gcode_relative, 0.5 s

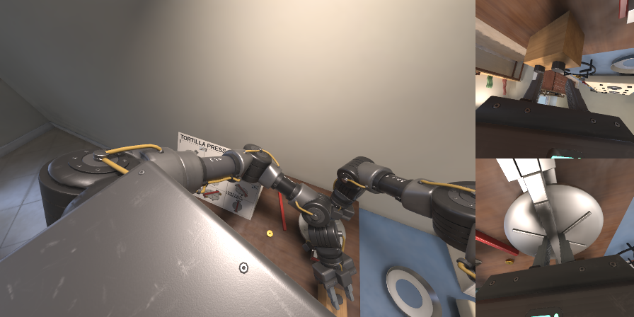R 495 -113 61, -33 -8 -94, 24 -97 0, 18. L 277 -221 114, -41 -68 -61, 86 -52 0, 44. Base. Camera 110 47 749, 49 38 -78, 62 -79 0

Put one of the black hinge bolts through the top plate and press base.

T1 G91 G1 X0.0 Y0.0 Z0.0 A0.0 B0.0 C0.0 S0.3
T2 G91 G1 X1.2 Y0.8 Z-22.6
